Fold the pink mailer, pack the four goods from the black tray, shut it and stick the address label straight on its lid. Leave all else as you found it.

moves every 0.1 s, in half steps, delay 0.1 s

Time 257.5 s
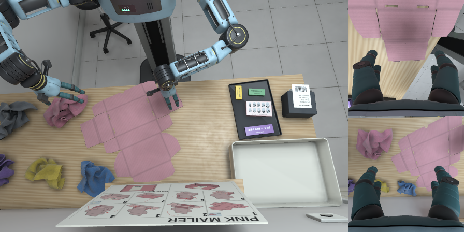C573 R386674320500600500600500502112t519434631i519566631m481566631r481434631e344632383 L479729341497600508462491592112t519566631i519434631m481434631r481566631e548676374

hold
hold
hold
L503498503
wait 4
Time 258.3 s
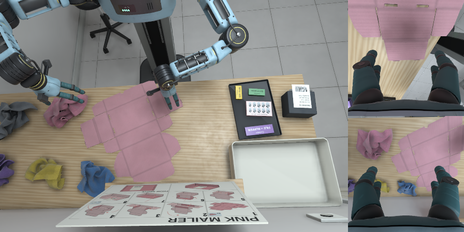C573 R386674320500600500600500502112t519434631i519566631m481566631r481434631e344632383 L480729342497600508462491592112t519566631i519434631m481434631r481566631e548676375

R504500501499500497500
R513506499499500493500
R527514496498502484500
R545520490498504473500
R562526486496506462500
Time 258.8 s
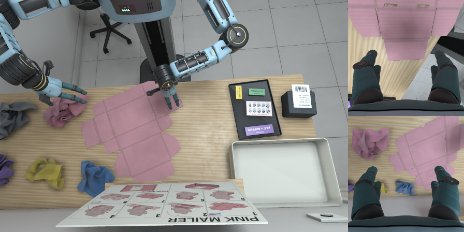C573 R389675319505600499600495502112t519434631i519566631m481566631r481434631e344632383 L480729342497600508462491592112t519566631i519434631m481434631r481566631e548676375

R577528481494510450500
R591526476494514439500
R600520471494522429500
R606510463494530420500
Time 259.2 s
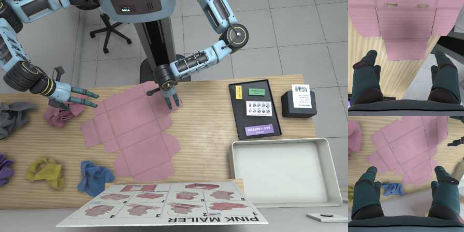C573 R404680315536593495593464495112t519434631i519566631m481566631r481434631e343638382 L480729342497600508462491592112t519566631i519434631m481434631r481566631e548676375

R603496453495540412500
R593482440498550404500
R570470427502562398500
R538464410506576395500
